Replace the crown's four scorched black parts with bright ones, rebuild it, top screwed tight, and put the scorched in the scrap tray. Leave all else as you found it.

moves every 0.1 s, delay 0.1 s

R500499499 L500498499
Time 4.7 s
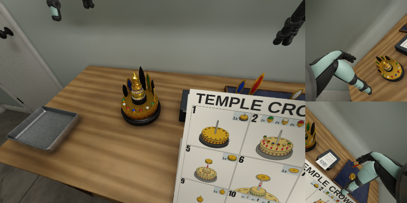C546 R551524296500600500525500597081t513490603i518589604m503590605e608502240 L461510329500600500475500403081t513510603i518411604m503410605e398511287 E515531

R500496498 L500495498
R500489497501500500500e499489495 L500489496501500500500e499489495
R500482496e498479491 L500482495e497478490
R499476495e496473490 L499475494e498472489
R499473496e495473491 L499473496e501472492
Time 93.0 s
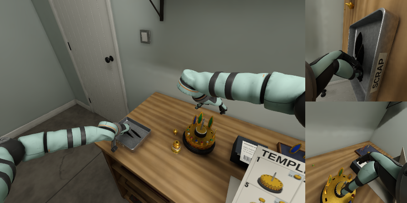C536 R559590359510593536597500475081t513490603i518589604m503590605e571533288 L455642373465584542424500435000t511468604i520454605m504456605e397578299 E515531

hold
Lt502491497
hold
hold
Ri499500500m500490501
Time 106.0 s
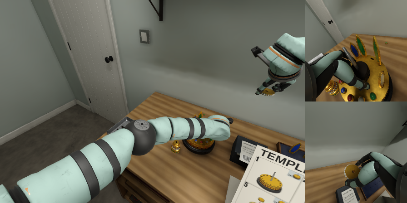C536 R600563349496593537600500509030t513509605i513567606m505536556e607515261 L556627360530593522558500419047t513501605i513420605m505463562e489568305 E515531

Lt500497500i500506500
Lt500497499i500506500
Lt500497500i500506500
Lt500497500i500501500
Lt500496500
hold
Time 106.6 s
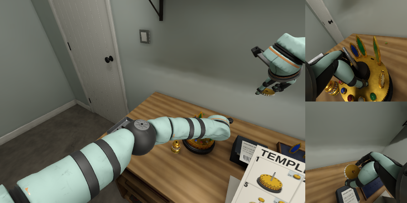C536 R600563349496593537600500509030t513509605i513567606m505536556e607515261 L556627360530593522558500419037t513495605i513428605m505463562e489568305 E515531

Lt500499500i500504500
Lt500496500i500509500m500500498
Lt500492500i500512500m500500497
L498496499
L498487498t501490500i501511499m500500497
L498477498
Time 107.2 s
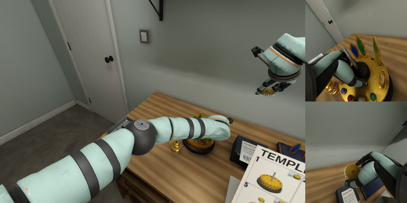C536 R600563349496593537600500509030t513509605i513567606m505536556e607515261 L556626360530593522558500419035t512494605i512430605m505463560e489568305 E515531

L498471498m500500497
L498467498
L499467498
L499467499t500491499m500500498
L499467499
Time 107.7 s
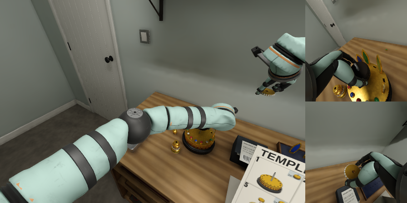C536 R600563349496593537600500509030t513509605i513567606m505536556e607515261 L556610360530593522558500419034t513494605i513430605m505463556e485559309 E515531

Rt499506499i501494499m500501499 L498467499
L497465499500501500500t500490500m500500498e497481503
L493467502500505500500e490481507
L479485512500518500500
L464505521500533500500
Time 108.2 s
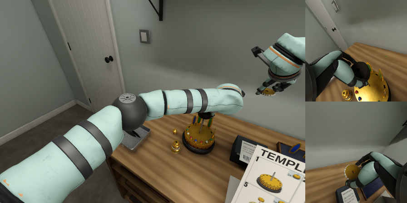C536 R600563349496593537600500509031t512509604i513567605m505537556e606515261 L555594361531593521556500417035t512494604i513430605m505463554e482551312 E515531

L457517526500540500500
L456520527499541499500
L458520525499541499500
Rt501506500i500495500 L462518523500538499500m500499499
L471513518501529499500
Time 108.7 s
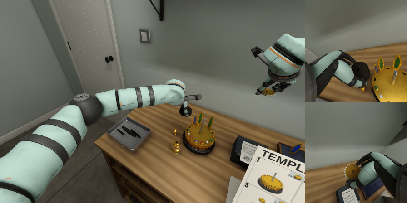C536 R600563349497593537600500509031t511509604i513567605m505537556e607516261 L535603373536593495488499401035t512494605i513431605m505463553e448559321 E515531

L480509512501519499500
L489504506501510499500e498504500
hold
L499499499500500500500
hold
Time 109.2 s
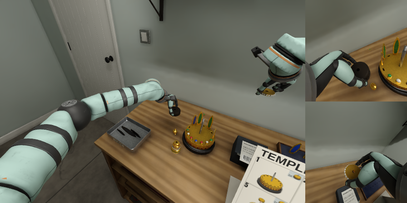C536 R600563349497593537600500509031t512509604i513567605m505537556e607515261 L526607379534593484457500410035t512494605i513431605m505462552e440563321 E515531

B500500501
B498499509
Rt502506500 B494496524
B490493540
B488492553
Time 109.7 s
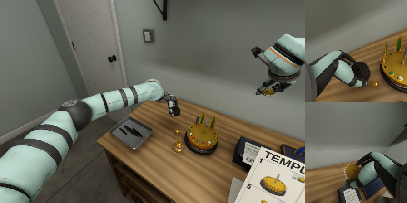C536 R600563348496593537600500509031t512509604i513567605m505537556e607515260 L526608379534593484458500409035t512494605i513431605m505462552e440563320 E515531

L499496496 B486491561
B485490564
B486490562
B487491555
B490493544
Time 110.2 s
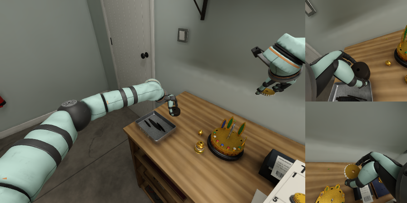C536 R600563349497593537600500509031t513509604i513567605m505537556e607516263 L526608379534593484458500409035t512494605i513431605m505462552e439563319 E515531

B493495529
Lt502490500 B497498512
hold
hold
hold
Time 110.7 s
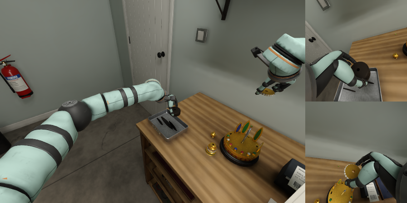C536 R600563349497593537600500509031t513509604i513567605m505537556e607516261 L526608379534593484458500409035t513494605i513431605m505462552e441563321 E515531

hold
hold
Rt499505500 L499511497
L499527498
L498541498
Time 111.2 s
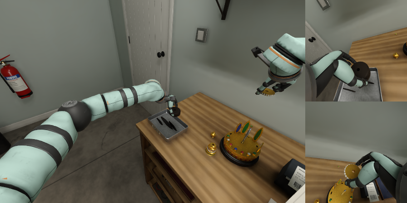C536 R600563349497593537600500509031t513509604i513567605m505537556e607516261 L526610379534593484458500409035t513494605i513431605m505462552e441564321 E515531

L498549498
L498542498
L499531497
L499524497
L499519498
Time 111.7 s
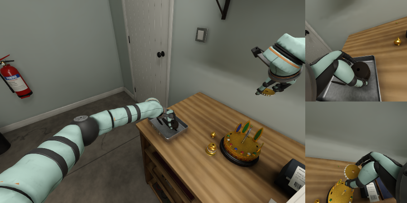C536 R600563349497593537600500509031t512509605i513567605m505537556e607515261 L525634378534593484457500409035t513494605i513431605m505462552e445578317 E515531

L499517498
L499516499
L499511499t499489500
hold
hold
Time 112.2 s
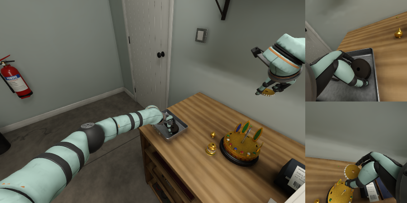C536 R600563349497593537600500509031t512509605i513567605m505537556e607516262 L526642379534593485458501409035t514495605i514432605m505462552e448582316 E515531

hold
Rt501506500
hold
hold
hold
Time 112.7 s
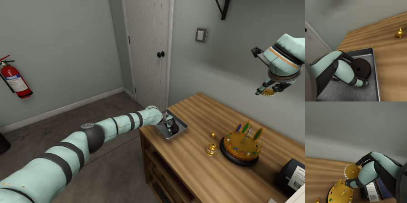C536 R600563349497593537600500509031t513509605i513567605m505537556e607516261 L525642379534593485458501409034t514494605i514432605m505462552e448582316 E515531

hold
hold
hold
hold
hold
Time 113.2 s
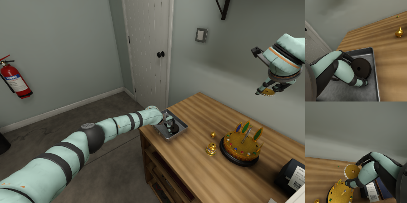C536 R600563349497593537600500509031t513509605i513567605m505537555e607516261 L525642379534593485458501409033t513493605i514433605m505462552e448582316 E515531

hold
E495500
E475502
E444505
E410508
E385510
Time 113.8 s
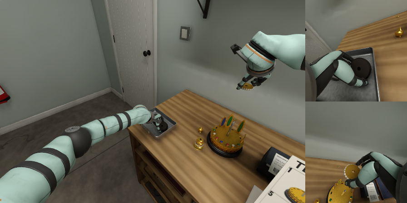C537 R582563362491593537597500523031t513509605i513567605m505537556e601515276 L504642381536593489471500404033t513493605i514433605m505462552e436581308 E507532

E372510
E376510
E395508
E427506
hold
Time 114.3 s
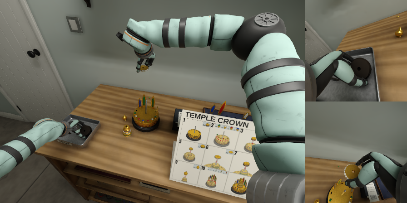C539 R486562385471593524565500576031t513509605i513567605m505537555e552514327 L412641354535593513533500406033t513493605i514433605m505462552e401581255 E470535

hold
hold
hold
hold
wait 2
Re496498499
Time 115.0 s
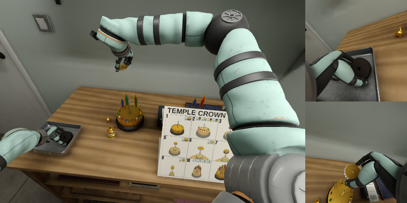C539 R472562383469593521558500582031t513509605i513567605m505537555e543514332 L400641345534593516542500409033t513493605i514433605m505462552e399580246 E465535

Re493487493
Re491481489
R500498498e489481488
Re488481487
Re487483487
